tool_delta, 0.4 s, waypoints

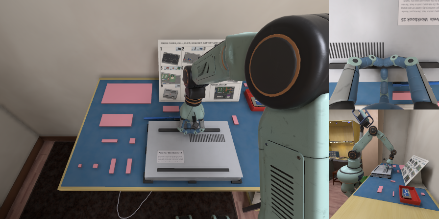R 104 591 343, 0 96 -28, -86 14 49, 8, tips 0 -8 133, 6 1 133, -19 11 133. Base. Head 0 52. Camera 648, 0 79 62, 100 0 0

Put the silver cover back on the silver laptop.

R497502513501501499492t500510492i486494487m515491490 B500500500
